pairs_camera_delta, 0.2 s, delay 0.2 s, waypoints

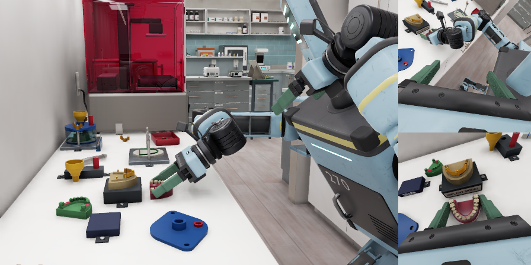R -101 130 929, -82 57 -2, -16 -19 97, 69. L 202 -66 784, -35 47 81, 80 -30 52, 110. Base. Camera 334, 0 -98 -20

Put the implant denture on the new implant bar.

R: position x=+0 y=-29 z=-6 rotation rx=+0.1 ry=+0.0 rz=-0.2 grip=-10 | base forward=+0 left=-1 turn_left=+0.0
